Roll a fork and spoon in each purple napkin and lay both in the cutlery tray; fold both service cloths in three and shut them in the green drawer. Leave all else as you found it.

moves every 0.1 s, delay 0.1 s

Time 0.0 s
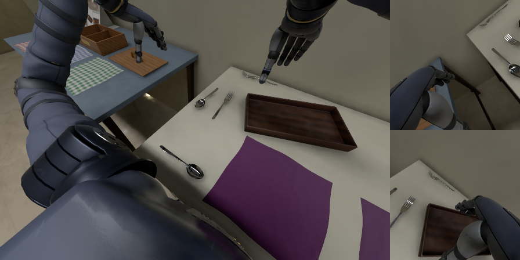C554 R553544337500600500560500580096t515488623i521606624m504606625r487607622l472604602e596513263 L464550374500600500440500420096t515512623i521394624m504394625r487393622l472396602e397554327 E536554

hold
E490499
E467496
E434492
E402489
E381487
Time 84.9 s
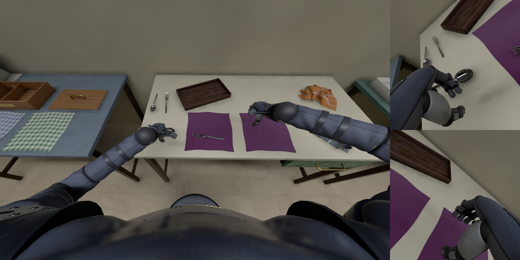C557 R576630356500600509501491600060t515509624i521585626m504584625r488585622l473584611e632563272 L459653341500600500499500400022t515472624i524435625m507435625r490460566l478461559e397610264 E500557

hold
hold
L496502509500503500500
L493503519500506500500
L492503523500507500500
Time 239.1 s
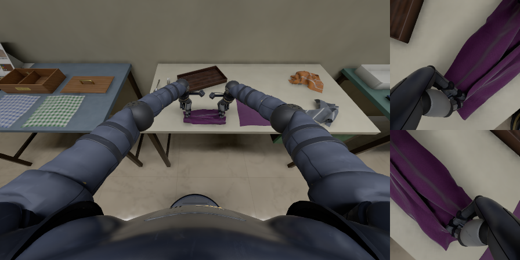C557 R545660383510588454481547586000t513547622i523547624m505554627r490542557l478541552e574579314 L489658384490588454482453413000t515460625i526451625m507450626r490458557l478459552e457577317 E500557

R500499502t502484503i501513501m501507499r500499507 L500499502t499510500i498488499m499488500l501502506
R500498502t502487503i500510501m501503500 L500498501t499506501i499492500m499495501
R499496502501500501500t500489501i500513501m500508500r500500502l500500502 L500496501t500509500i500489500m500493500r500500502l500500502
R499492502t500491500m500508500r500500501 L500493501501500499500t500509500i500491500m500492500l500500501
R499487503501500500500t500494500 L500489501502500499500
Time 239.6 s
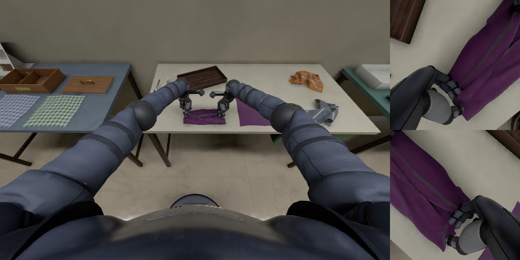C557 R545659384510589455481546587022t515528625i524565626m506565625r490540566l479539559e574578315 L489657385491589455482454413019t515470624i524436625m506436625r490459566l479461559e460576317 E500557

R500482504502500500500m500503500 L498485501502500500500
R500478504 L499481501t500501500
R500478504501500500500 L499481500501500500500
R500486502 L500488500
R500495501
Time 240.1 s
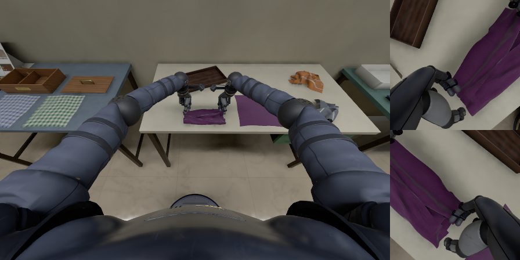C557 R546649386510590457481544588030t515524625i524569626m506569625r490540566l479539559e578574315 L489649386491590458482457412030t515476624i524431625m506431625r490459566l479461559e448574319 E500557

R499500500500500501500
hold
hold
hold
hold
hold
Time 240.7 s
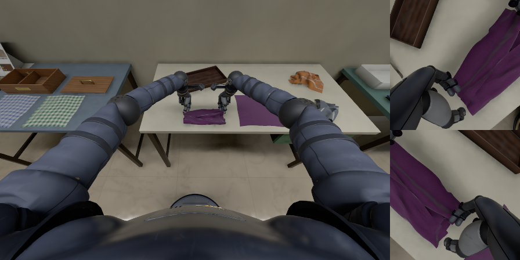C557 R545648386509590457481544588030t515524625i524569626m506569625r490540566l479539559e579574315 L489648386491590457482456412030t515476624i524431625m506431625r490459566l479461559e447573319 E500557

hold
L500499500
R500499499
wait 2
B504500500
B515500500
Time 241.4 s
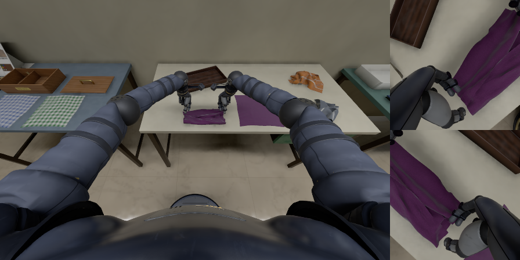C557 R545648386509590457480544588030t515524625i524569626m506569625r490540566l479539559e579574315 L489648386491590457482456412030t515476624i524431625m506431625r490459566l479461559e447573319 E500557

B529500499
B540500499
B544500499
B541500500
B532500500
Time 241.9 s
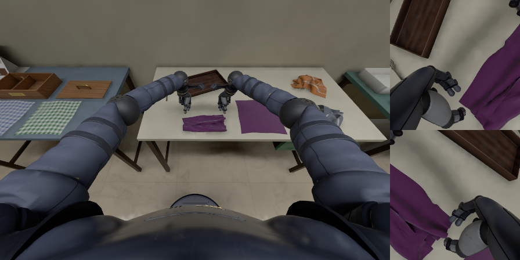C557 R545649386509590457481544588030t515524625i524569626m506569625r490540566l479539559e579574315 L489648386491590457482456412030t515476624i524431625m506431625r490459566l479461559e447573319 E500557

B517500500
L500496493
hold
hold
hold
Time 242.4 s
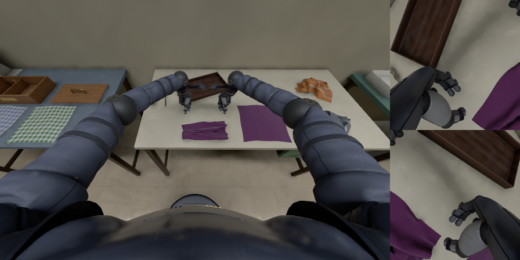C558 R545649382509590457481544588030t515524625i524569626m506569625r490540566l479539559e582573309 L489649382491590456482456412030t515476624i524431625m506431625r490459566l479461559e445573314 E500557

hold
hold
R500507508
hold
hold
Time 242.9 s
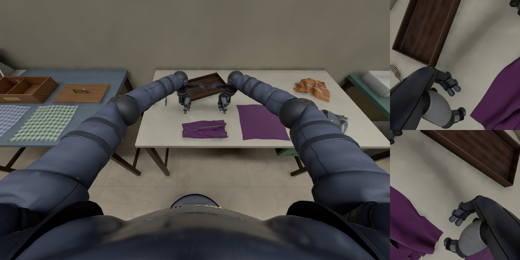C557 R545649385509590457481544588030t515524625i524569626m506569625r490540566l479539559e579574314 L489649385491590457482456412030t515476624i524431625m506431625r490459566l479461559e448573318 E500557

R499496494501501500500t500501500 L498496495t500501500i500499500m500499500
R494498490502505499500t500492500i500508500m500508500 L487496493503501499500t500507500i500493500m500493500
R489501485504510498500t500484500i500517500m500516500 L474497490505502498500
R485501481506512498500t500484500i500516500m500516500 L466496486506503498500
R482499476507514498500 L462493481507503498500
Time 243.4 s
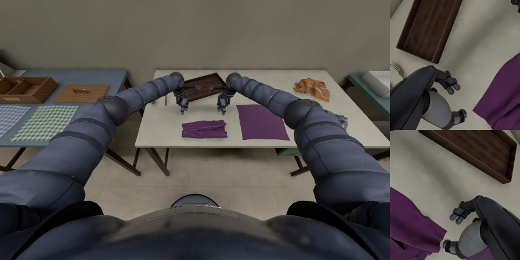C557 R542648382507591460488541590045t515517625i524577626m506577626r490540566l479539559e583574314 L483647383491592461480460410040t515481624i524425625m506425625r490459566l479461559e434574318 E500557

R482498473507516498500 L461491478508503497500
R484498474507517498500 L462491479508504497500e444494477
R484499477507517498500i500501500 L464492481508504497500e450493475
R485500479507517498500 L466494483508504497500e455493473
R485500480507517498500 L468495483508504497500e461496472
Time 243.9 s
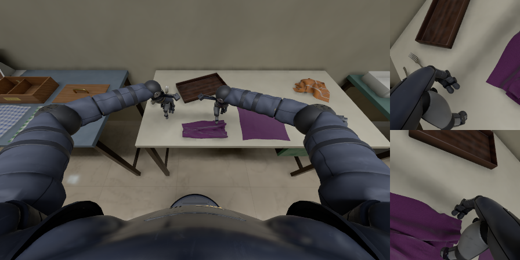C557 R533648370501596472517527595065t515507625i524587626m506587625r490540566l479539559e590575311 L462643374494597477472476407044t515482624i524424625m506424625r490459566l479461559e402572308 E500557

R486500481507517498500 L470494483508503497500e465496471
R487500482507517498500 L473495484508503497500
R488500484507517498500 L477496485508504497500
R490500486507517498500e487506502 L480497486508504497500
R492500488507517498500 L483497488508504497500
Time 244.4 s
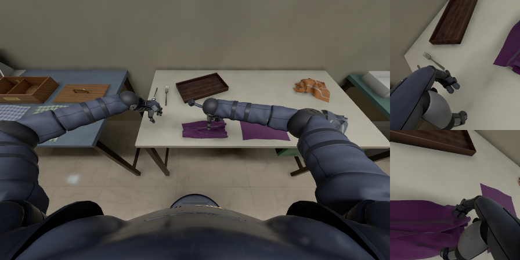C557 R525648360498599486548513587065t515507625i524587626m506587625r490540566l479539559e586580310 L447641365498600493465493407044t515482624i524424625m506424625r490459566l479461559e384569292 E500557

R493500490507517498500 L487498488508503498500
R493500491507516498500 L491498488508503498500
R495502493506513498500 L495499489507503497500
R496506495503507499500 L498500490504501498500
R497510497 L500500491502498499500
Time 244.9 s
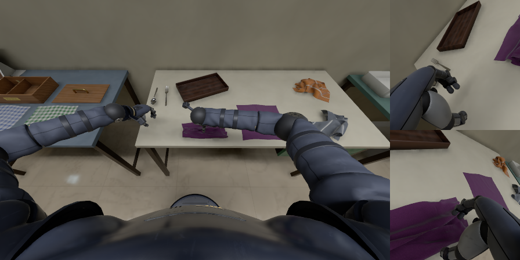C557 R522648355499600500572500569065t515507625i524587626m506587625r490540566l479539559e578585311 L440639359504600508459509409044t515482624i524424625m506424625r490459566l479461559e375568279 E500557

R498515497 L500500492502497499500
R498519498 L500500492502498499500
R498519498e494506498 L500500492502498499500
R499517499 L500500492502498499500
R500515500 L500500493502498499500
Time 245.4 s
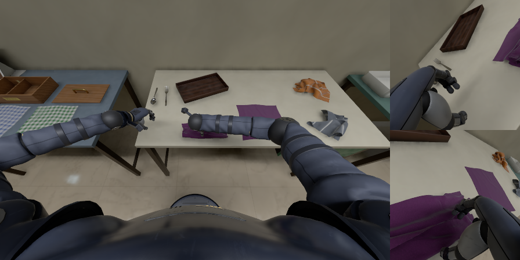C557 R520657354500600501574500568065t515507625i524587626m506587625r490540566l479539559e575589309 L440639355505599513463514408044t515482624i524424625m506424625r490459566l479461559e372569274 E500557

R500513500 L500500495502498500500
R500511500 L500500496502498500500
R500510500t500499500 L500501496502498499500
Rt500503500i500499500m500498500
Rt500508500i500497500m500496500r500500497l500500498
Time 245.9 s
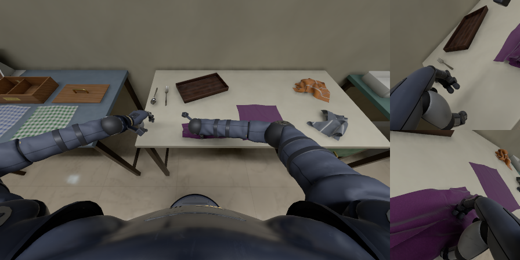C557 R520664354500600501573500568066t515506625i524587626m506587625r490540566l479539559e573592308 L440640352506598517467518407044t515482624i524424625m506424625r490459566l479461559e371570271 E500557

Rt501510500i500495500m500494499 L501499500
R501500500r500500497l501500497
Ri500496500m500496500r500500497
Rt500501499m500497500r500500497l501501498
Ri500497499m500497500r500501498l500501498
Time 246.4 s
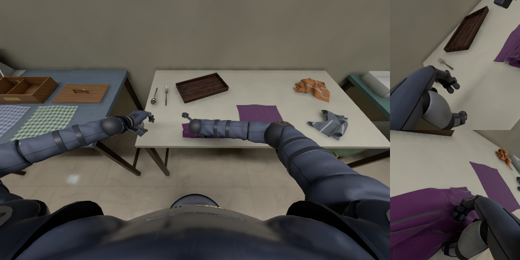C557 R520664354500600501573500568051t516516625i524582626m506581625r490540562l479539556e573592308 L440639352506598517467518407044t515482624i524424625m506424625r490459566l479461559e371570271 E500557

Rl500500499
Ri500498500m500498500r500501501l500500501 L500500500
Rr500500502
Rr500500502l500499502
Rr500500502
R500500501500499500500
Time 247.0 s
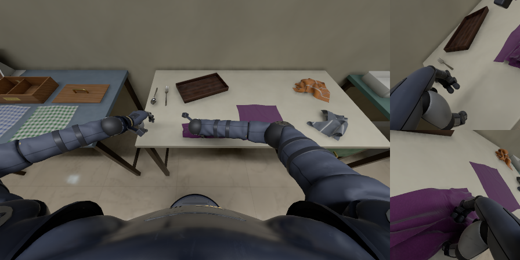C557 R520664354500600501574500568047t516516624i524579625m506577625r490541562l479540556e573592308 L440639352506598517467518407044t515482624i524424625m506424625r490459566l479461559e371570271 E500557

R499500506500495500500t499498500i500501500m500502500r500500502l500500502
R498500510500491500500t499496501i500503500m500504501r500500502
R498500511500489499500i500504500m500505501
R498500510500489500500r500500502l500500501
R498500510500489500500t501499500m500502500r500499501
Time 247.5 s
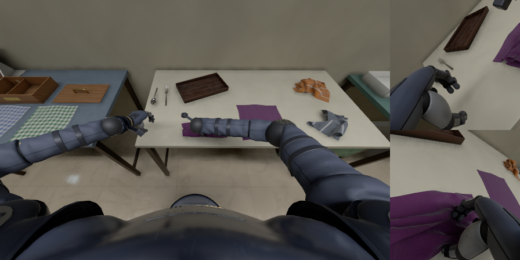C557 R519664358500600501563499577055t514512625i524582625m506581626r490541565l478539559e574590308 L440639352506598517467518407044t515482624i524424625m506424625r490459566l479461559e371570271 E500557

R498499511500490500500e503492504
R499499511500490500500e503492505
R499500510500489500500
R499500508500487500500
R499500507500484500500
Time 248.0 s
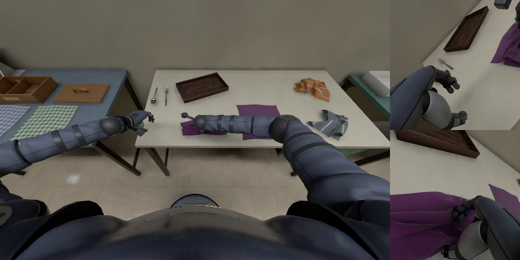C557 R518664363500600500546500589056t515511625i524582625m506582626r490540566l478539559e576587310 L440639352506598517467518407044t515482624i524424625m506424625r490459566l479461559e372570271 E500557

R498500505500483500500
R498500504500483500500
R498500505500483501500e510491501
R499500505500483501500e510490502
R499500504500482500500
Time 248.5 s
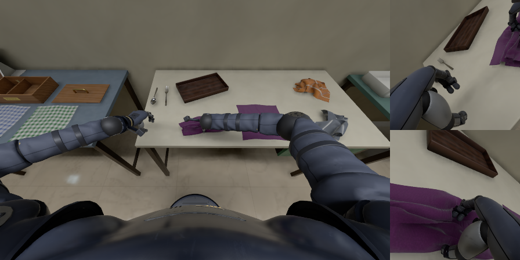C557 R517664367500600500515500599056t515511625i524582625m506582626r490540566l478539559e581583310 L440639352506598517467518407044t515482624i524424625m506424625r490459566l479461559e371570271 E500557

R498499504500482500500
R499500505500483500500
R499500505500483500500
R498500505500483501500
R499500505500483501500e504488503
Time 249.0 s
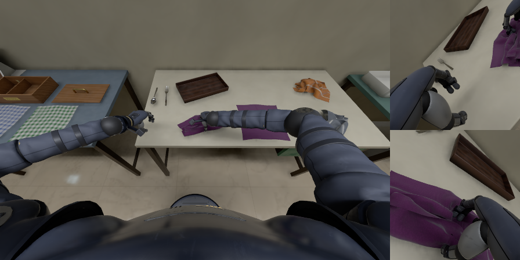C557 R516664369500600500480500598056t515511625i524582625m506582625r490540566l478539559e585579311 L440639352506598517467518407044t515482624i524424625m506424625r490459566l479461559e371570271 E500557

R499500505500482500500
R498500504500482500500
R498500504500483500500
R498500504500483500500
R498500504500483500500
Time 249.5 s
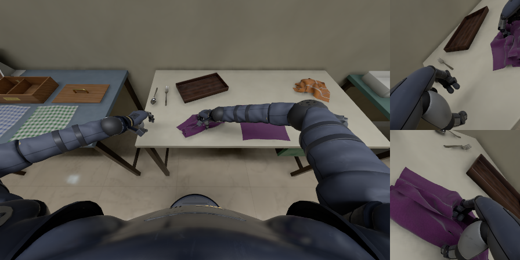C557 R515664372500600500449500586056t515511625i524582625m506582625r490540566l478539559e585573313 L440639352506598517467518407044t515482624i524424625m506424625r490459566l479461559e371570271 E500557

R499500504500485500500
R500500503
hold
hold
R500500500500500500500
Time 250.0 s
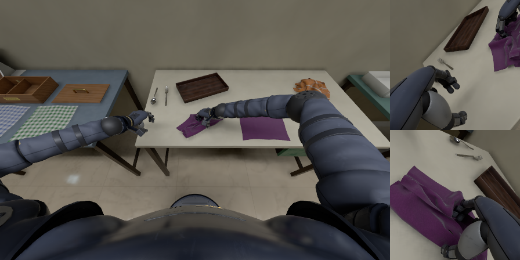C557 R515664373500600501435500576056t515511625i524583625m506582625r490540566l478539559e582567316 L440639352506598517467518407044t515482624i524424625m506424625r490459566l479461559e372570271 E500557

R500500500
hold
R500499500 Lt500497500i500502500m500503500
R500493500 L505500500499501501500t500495500i500510500m500505500
R500484500e504486502 L511501500497503501500t500495500i500504500m500505500
R500481500 L514501501496504501500t500496500i500504500m500505500
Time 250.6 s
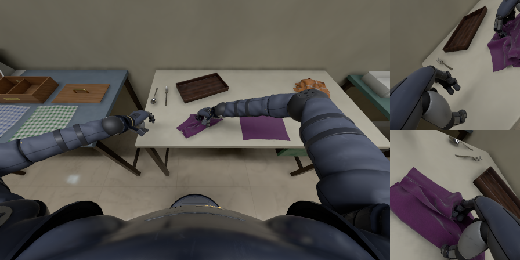C557 R515662373500600501435500576056t515511625i524582625m506582626r490540566l478539559e582567316 L442639352506599516465517408035t515479624i524430625m506428625r490459566l479461559e372571272 E500557

R501482499 L515502501497503502500t500496500i500503500m500505500
R500485499 L516502501497503502500
R500487500t500502500i500498500m500497500 L516502500496504501500t500499500i499500500m500501500
R502489500500499500500t500505500i500495500m500495500 L516502501497504501500t501491498i499504499m500505498r500500499l500500499
R504491502500498500500m500495500 L517503500498504501500t500496500i500504500m500505500r500501500l500500501e509502514
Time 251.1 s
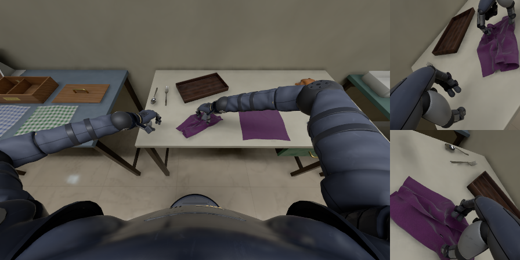C557 R515653373500600501435499576054t516512625i524581625m506581626r490540566l478539559e585560317 L450640352504600509459510410027t515475624i523432625m506433625r490459566l479461559e376572278 E500557

R507493503t499504500i500495500m500494500 L518503500498504501500l500500501
R511493506500498500500t499504500i500495500m500494500e507496498 L519503501499503501500t499499501i501503501m500503501r500500501
R516494507t500504500i500495500m500494500e509496497 L520504501499503501500t500497500i500504500m500505500
R519494508500498500500t500504500i500495500m500494500e511498496 L520504500498504501500t500496500i500505500m500505500
R521494510500498500500t500505500i500495500m500494500e515504493 L520503500498504501500t500496500i500505500m500505500
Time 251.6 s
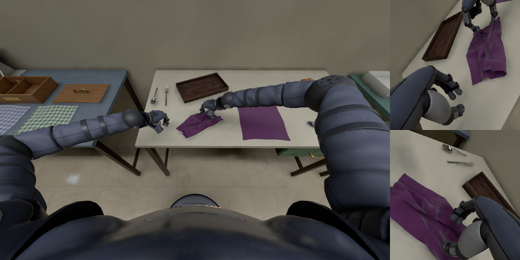C557 R521649376500600501433500574039t515519625i524573625m506571626r490540566l478539559e588556316 L461643352502600505452506412014t515469624i524439625m506441625r490460566l478461560e381575286 E500557

R524496512500498500500t500505500i500495500m500494500 L521504500499504501500t500496500i500504500
R528496513500498500500t500505500i500495500m500494500 L522505501499504501500t500496500i500503500
R530497514500498500500t500505500i500495500m500494500 L522506500498504501500t500496499i499503499m500502499r500500499l500500499
R532498515500498500500t500506500i500495500m500494500 L523506500498503501500t501487495i499507497m500507496r500500497l501500497
R533499515500498500500t500506500i500495500m500494500 L523505501499503501500t500499500i500501500m500501500r500500499l501500500
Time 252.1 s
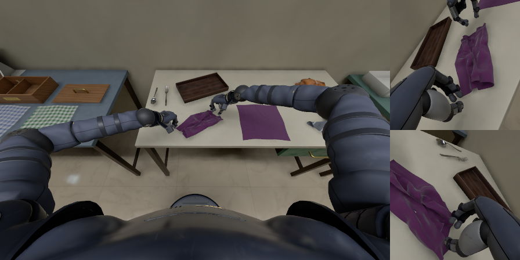C557 R536647383500600500430500571023t515526625i524565625m506562626r490540566l478539559e596559312 L472645352501600502445502416002t515462624i523445625m506446625r490460566l478461560e389578293 E500557

R522499510t500506500i500495500m500495500 L515503501499503500500t500495499i500502500m500502500r500500499l500500499
R508500504t500506500i500495500 L505501500t500498500m500501500r500500497l500500497
Rt500506500i500495500 Lt500503502i500498501m500497501r500500501l500500501
Rt500502499i500499499m500499499
Rt500509497i499496499m500496498r500500499 Lr500500502l500500502
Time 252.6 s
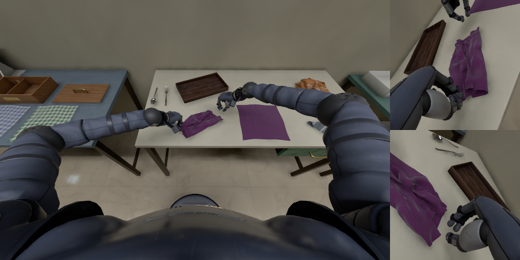C557 R544646387500600500429500570007t515535625i524558626m506556626r490540566l478539559e599564309 L478647352500600500443501418000t515460624i523446625m506446625r490460564l479461558e394580297 E500557

Rt500503499i500499500m500499499r499500500 Lr500500501
Rt500508498i500496499m500497499r500501499l501500499
R500499500t501513495i499493497m499494497r500500497l501500497
Rt502515494i498492497m499493497r500500497e501499501 Le499500502
Rt501509497i499496499m500496498r500500497l501500497e502501501 L500499500e498503502
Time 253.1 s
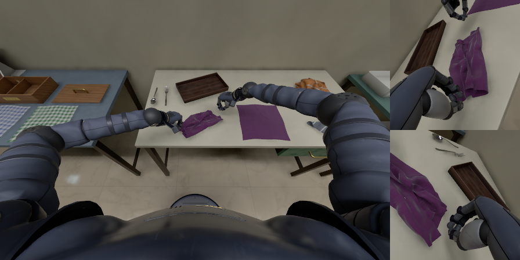C557 R544646387500600501429500570000t515544622i523553624m506552623r490540564l479539557e599564310 L478646352500600501443501418002t515462625i523445626m506445625r490460566l478461559e393580296 E500557

Rt500500501i500500501m500501500r500500497l501501498e504504500 Le498506502
R501499500t500493503i501503501m501505502r500500502l500500502e504505499 Le498507502
Ri501502501r500499503l500499503e504505499 Le497508501
Rr500500502e504506499 Le497509502
Rr500500502l500500502e504508499 Le497510502
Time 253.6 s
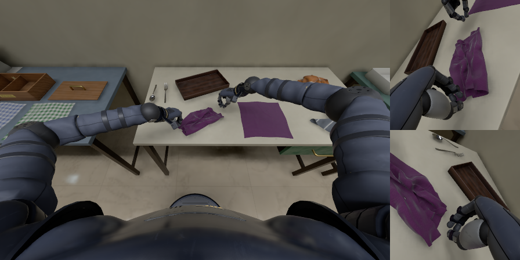C557 R544639386500600501429500570001t515539624i524556625m506556625r490539564l479539558e601558309 L478639352500600501443501418002t515462625i523445626m506445625r490460566l478461559e392575297 E500557

Re504508499 Le497510502
Re504508499 Le497510502
Rr500501501e504509499 Le497511502
Re504509499 Le498512502
Re503509499 Le498511502
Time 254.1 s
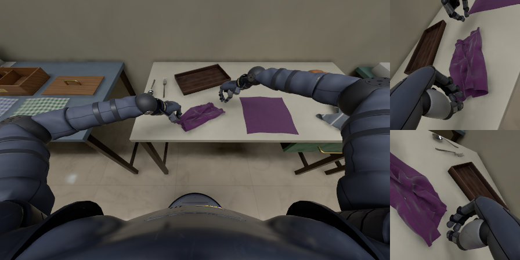C557 R544627386500600501429500570002t515538624i524556626m507556625r490540566l479539559e603551309 L478627352500600501443501418002t515462625i523445626m506445625r490460566l478461559e390570298 E500557

Re503509499 Le499509502
Re502508499 L500500500e499508501
R500500500e501507499 Le499507501
Re501506499 Le499506501
L500501499
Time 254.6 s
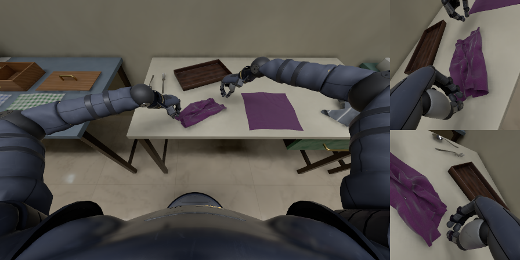C557 R544618386500600501429500570002t515538624i524556626m507556625r490540566l479539559e605546308 L478618352500600501443501418002t515462625i523445626m506445625r490460566l478461559e390566299 E500557

R499500500e500502500 Le500503500
hold
L500500500
hold
hold
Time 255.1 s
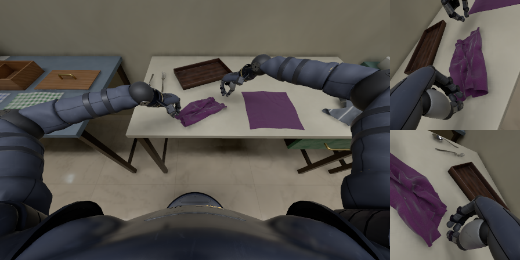C557 R544617387500600501429500570002t515538624i524556626m507556625r490540566l479539559e605546308 L478617352500600501443501418002t515462625i523445626m506445625r490460566l478461559e390566299 E500557

R500502499500507500500 L502502500500505500500
R500504498500515500500 L504504500500510500500
R500504498500518500500 L505503501500512500500
R500503498500518500500 L504503501500512500500
R500503498500518500500e493484503 L505503500500512500500
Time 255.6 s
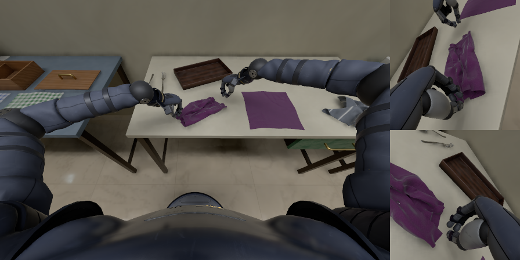C557 R544618386500600501446500584002t515538624i524556626m507556625r490540566l479539559e604542308 L479618353500600500432500427002t515462625i523445626m506445625r490460566l478461559e390566300 E500557

R500503498500519500500 L505504500500512500500
R500503498500519500500 L505504501500512500500
R500503498500518500500 L505503501500512500500
R500504499500518500500 L505503500500512500500
R500504499500519500500 L504504500500512500500
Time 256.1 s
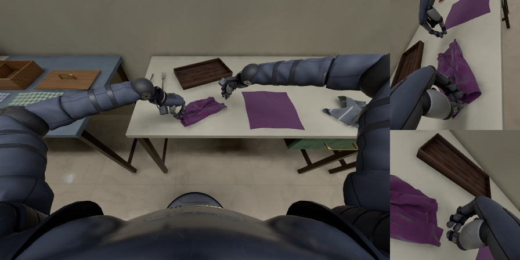C557 R544620385500600501478500597002t515538624i524556626m507556625r490540566l479539559e602537309 L482620353500600500416500445002t515462625i523445626m506445625r490460566l478461559e392565302 E500557

R500503498500519500500e492501505 L504504500500512500500
R499503498500518500500 L505503500500512500500
R500503498500518500500 L505503501500512500500
R500504498500518501500 L505503501500512500500
R500504498500518500500e488501506 L505503500500512500500e508501506
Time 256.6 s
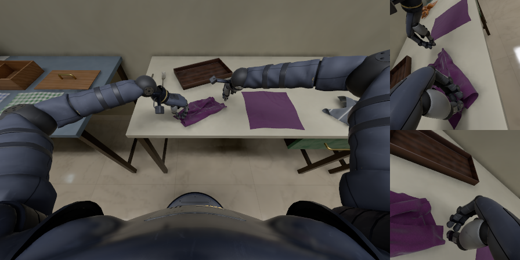C557 R544622384500600501513499599002t515538624i524556626m507556625r490540566l479539559e598539312 L485622353500600500406500466002t515462625i523445626m506445625r490460566l478461559e395566304 E500557

R500504498499518500500e486500507 L504504500500511500500e507501505
R500503498499518500500 L504504501500511500500e508503505
R500504498500517500500 L505504501500511500500e509502506
R500508498500513500500 L504507500500509500500e507503504
R499511499500507500500 L504510500500505500500e506506502
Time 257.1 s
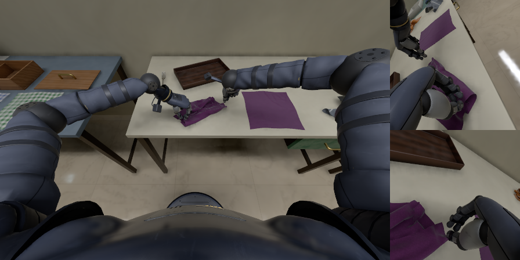C557 R544624383500600500545500589002t515538624i524556626m507556625r490540566l479539559e591540315 L488624353500600500401500487002t515462625i523445626m506445625r490460566l478461559e399567307 E500557

R499514500500503499500 L502514500500502500500
R498516500 L502516500
R498516499500500500500 L502517500
R499516500 L502515499
R498512504500497500500 L503512497500497501500
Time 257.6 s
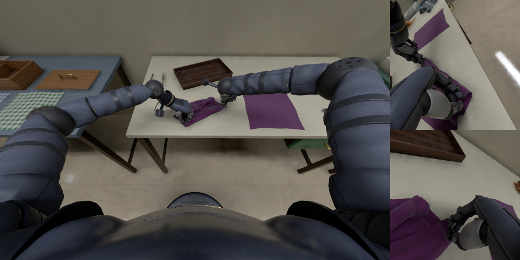C557 R543632383500600500549500587002t515538624i524556626m507556625r490540566l479539559e588545317 L489632353500600500400500490002t515462625i523445626m506445625r490460566l478461559e402572307 E500557

R496508507500494500500 L505509495500495500500
R494504511500492500500 L506506493500492500500m501497502
R492504513500491500500t500499500 L506505491499490500500m501495503
R491504515500490500500i500501500 L507504492499490500500m501495502
R491504514500489500500 L508504492499490501500t500500499i501498500
